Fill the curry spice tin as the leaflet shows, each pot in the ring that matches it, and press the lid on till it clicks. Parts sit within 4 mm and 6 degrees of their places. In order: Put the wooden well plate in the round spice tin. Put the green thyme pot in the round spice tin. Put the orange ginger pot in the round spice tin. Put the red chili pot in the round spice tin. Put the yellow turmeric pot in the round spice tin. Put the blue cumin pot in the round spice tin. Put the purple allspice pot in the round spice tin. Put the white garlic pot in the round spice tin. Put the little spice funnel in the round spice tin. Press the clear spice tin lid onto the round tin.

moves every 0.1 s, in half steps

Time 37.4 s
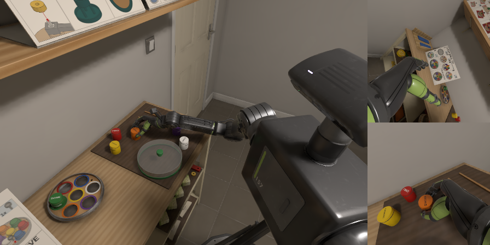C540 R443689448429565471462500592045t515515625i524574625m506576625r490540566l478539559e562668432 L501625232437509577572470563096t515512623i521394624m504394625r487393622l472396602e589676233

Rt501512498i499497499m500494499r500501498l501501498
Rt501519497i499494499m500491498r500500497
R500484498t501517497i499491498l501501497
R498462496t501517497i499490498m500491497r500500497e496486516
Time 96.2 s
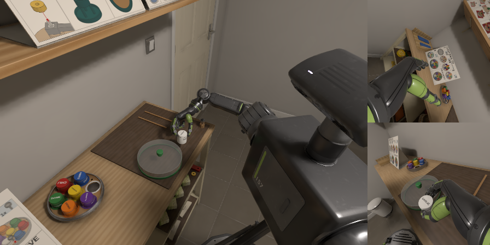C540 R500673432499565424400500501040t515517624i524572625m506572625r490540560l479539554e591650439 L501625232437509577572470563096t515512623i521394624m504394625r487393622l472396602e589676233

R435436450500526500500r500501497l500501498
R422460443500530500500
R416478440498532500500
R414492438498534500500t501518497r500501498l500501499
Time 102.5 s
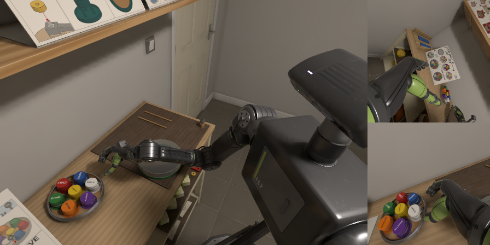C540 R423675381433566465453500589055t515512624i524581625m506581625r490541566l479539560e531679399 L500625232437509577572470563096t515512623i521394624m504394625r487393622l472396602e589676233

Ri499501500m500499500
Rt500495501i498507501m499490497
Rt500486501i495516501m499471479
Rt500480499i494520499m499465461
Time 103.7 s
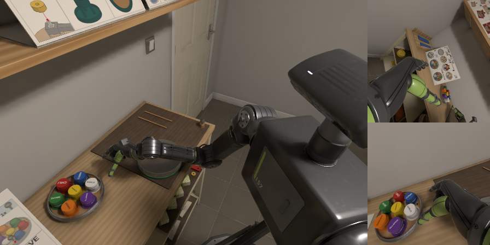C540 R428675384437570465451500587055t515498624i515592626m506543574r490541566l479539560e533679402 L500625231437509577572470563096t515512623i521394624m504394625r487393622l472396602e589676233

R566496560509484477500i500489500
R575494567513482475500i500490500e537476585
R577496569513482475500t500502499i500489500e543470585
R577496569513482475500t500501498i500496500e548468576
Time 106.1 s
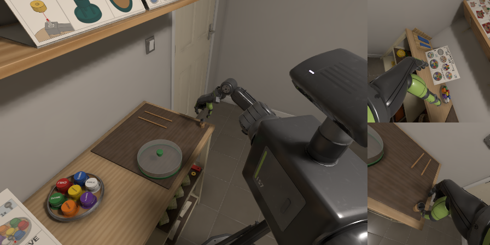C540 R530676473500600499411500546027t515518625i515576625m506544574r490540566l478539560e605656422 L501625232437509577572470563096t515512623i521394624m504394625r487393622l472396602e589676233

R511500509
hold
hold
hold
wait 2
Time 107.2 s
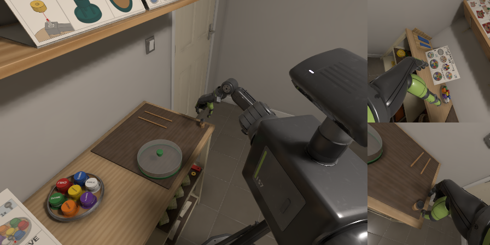C540 R530676473500600500411500546027t515518625i515576625m506544574r490540566l478539560e605658421 L501625232437509577572470563096t515512623i521394624m504394625r487393622l472396602e589676233

R498520498
R498540498
R498546498
R498540498
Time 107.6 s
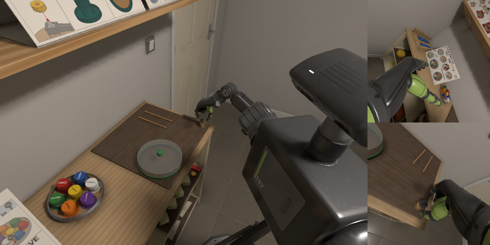C540 R530683473500600500411500546027t515518625i515576625m506544574r490540566l478539560e605660418 L501625232437509577572470563096t515512623i521394624m504394625r487393622l472396602e589676233

R498524498
hold
hold
hold
Rt500512500i500489501
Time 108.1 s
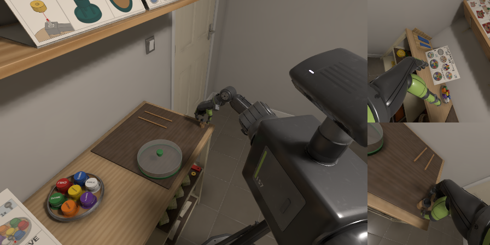C540 R530686473500600500411500546027t515518625i515576625m506544574r490540566l478539560e605661417 L501625232437509577572470563096t515512623i521394624m504394625r487393622l472396602e589676233

hold
Rt500502500i500494500
Rt500507498i501494498m500500499r500500499l501500499
Rt501511497i502491497m500500497r500500497l501500497
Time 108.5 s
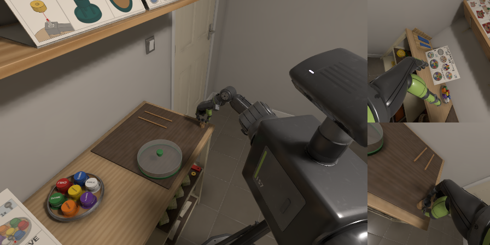C540 R530686473500600500411500546015t515525625i515567625m506544574r490540566l479539560e605661417 L501625232437509577572470563096t515512623i521394624m504394625r487393622l472396602e589676233

Rt501515497i502488497
R498490500m500500497r500500497
R498474500m500500497r500500497l501500497
R498462500t501511497m500500497
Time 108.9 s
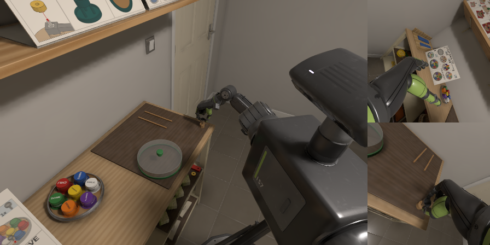C540 R530684473500600500411500546011t515529624i516566625m506544570r490540562l479539557e605660418 L501625232437509577572470563096t515512623i521394624m504394625r487393622l472396602e589676233

R498458500m500500497r500500497
R483458488500494500500m500500497r500500497l500500498
R459462469500484500500
R437472453500478500500m500500497r499501497l500500498
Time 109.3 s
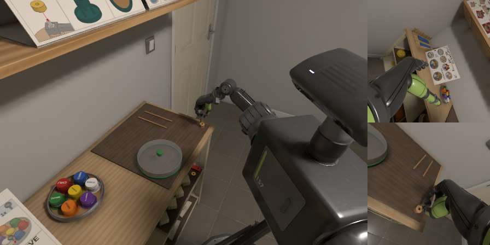C540 R526675470500600500409500541011t515529624i516566625m507544566r491540559l479539554e604657423 L501625232437509577572470563096t515512623i521394624m504394625r487393622l472396602e589676233

R422484441500472500500
R415490436500470500500
R413494434500468500500m500501498r500501499l500501499
R413496434500468500500
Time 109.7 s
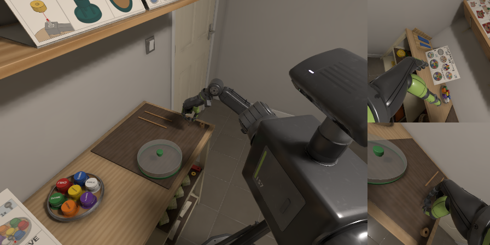C540 R508673456500600500402500520011t515529624i516566625m507544564r490541557l479540552e595657431 L501625232437509577572470563096t515512623i521394624m504394625r487393622l472396602e589676233

R413496434500468500500
R413496434500468500500r500501499l500501499
R415496434500470502500
R415496434500470502500
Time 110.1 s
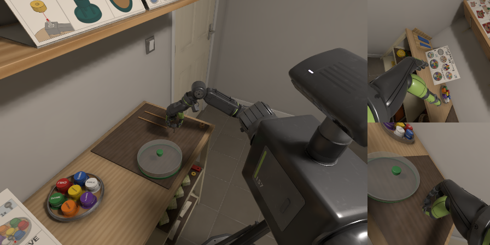C540 R491673444501600500400501498012t515529624i516566625m507545563r490542556l478541552e581654440 L501625232437509577572470563096t515512623i521394624m504394625r487393622l472396602e589676233

R413496434500468500500
R413496434500468502500
R415496434498470502500
R415496434498470502500
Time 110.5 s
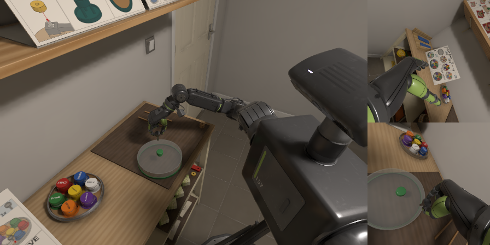C540 R470672427501600500404501472012t515529624i516566625m507545563r490542556l478541551e562647448 L501625232437509577572470563096t515512623i521394624m504394625r487393622l472396602e589676233

R415496432500468502500
R421494437500470502500e410446516
R431494448498476502500e421458505
R441496455498478502500e430478492
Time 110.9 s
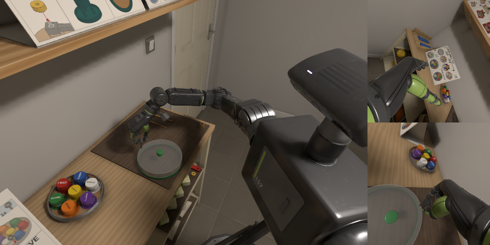C540 R453672414501600501413501451012t515529624i516566625m507545563r490542556l478541551e542636452 L500625232437509577572470563096t515512623i521394624m504394625r487393622l472396602e589676233

R441496455498478504500e427518470
R437494453498478504500e421548449
R434498446498476502500t502511497r499501500e416544440
R426496441500472502500e407528431
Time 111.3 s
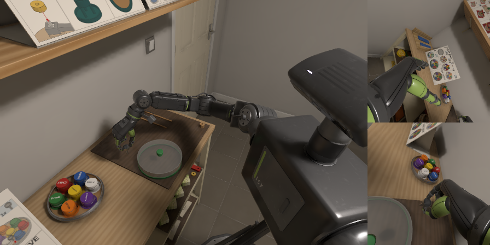C540 R439672404501600500423500437012t515529624i516566625m507545563r490542556l478541551e525642443 L501625232437509577572470563096t515512623i521394624m504394625r487393622l472396602e589676233

R419494436500470502500
R417494432500470502500
R419496432500470502500
R421496437500470502500
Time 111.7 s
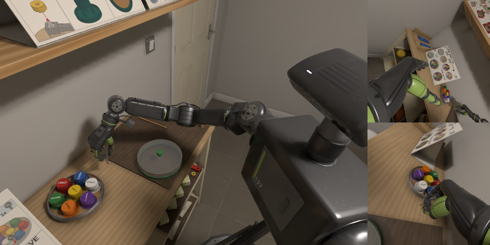C540 R420672389501600500439500420012t516529624i516566625m507545563r489543556l478541551e503642424 L500625232437509577572470563096t515512623i521394624m504394625r487393622l472396602e589676233

R426496441500472502500
R445506453500478502500
R465520470500486502500
R483518488
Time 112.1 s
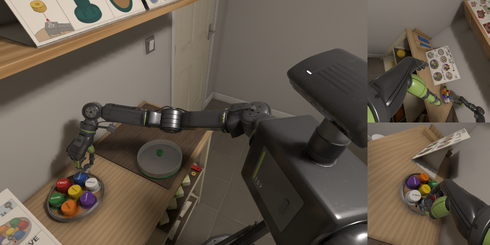C540 R407674379501600500454500411012t516529624i516566625m507545563r489543556l478541551e489633406 L500625231437509577572470563096t515512623i521394624m504394625r487393622l472396602e589676233

hold
hold
hold
hold
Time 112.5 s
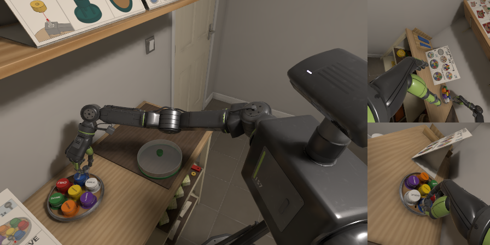C540 R406675379500600500454500411012t516529624i516566625m507545563r489543556l478541551e488633405 L501625232437509577572470563096t515512623i521394624m504394625r487393622l472396602e589676233

hold
R504498500
R506496501
R506496501
hold
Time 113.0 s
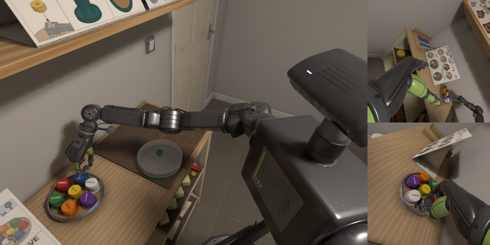C540 R407675379500600500454500411012t516529624i516566625m507545563r489543556l478541551e489634406 L500625232437509577572470563096t515512623i521394624m504394625r487393622l472396602e589676233

hold
R504508500
R504518502
R504524502
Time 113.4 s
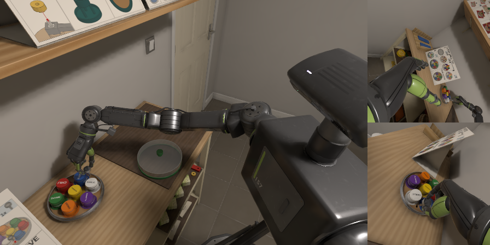C540 R407677379500600500454500411012t516529624i516566625m507545563r489543556l478541551e489635406 L500625232437509577572470563096t515512623i521394624m504394625r487393622l472396602e589676233

R504524500
R502518500
R502508500
R502502500
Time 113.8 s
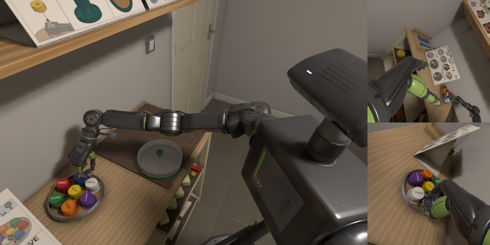C540 R407681379500600500454500411012t516529624i516566625m507545563r489543556l478541551e489636405 L500625232437509577572470563096t515512623i521394624m504394625r487393622l472396602e589676233

hold
hold
hold
R504500500
R504504500
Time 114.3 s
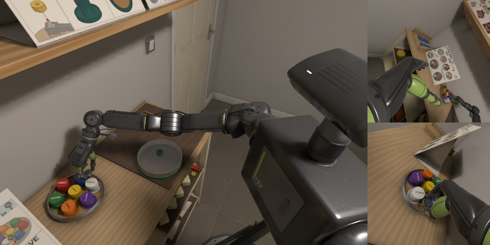C540 R407682379500600500454500411012t516529624i516566625m507545563r489543556l478541551e490636405 L500625232437509577572470563096t515512623i521394624m504394625r487393622l472396602e589676233

R502506500
R502506500
R502504500
R502504500
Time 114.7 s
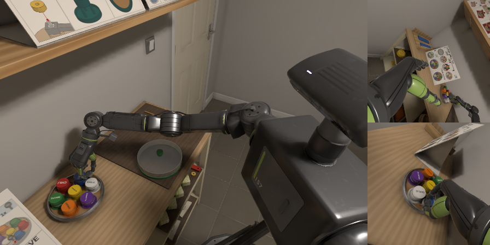C540 R407684379500600500454500411012t516529624i516566625m507545563r489543556l478541551e490637405 L500625232437509577572470563096t515512623i521394624m504394625r487393622l472396602e589676233

hold
hold
hold
R504504500
R504510500
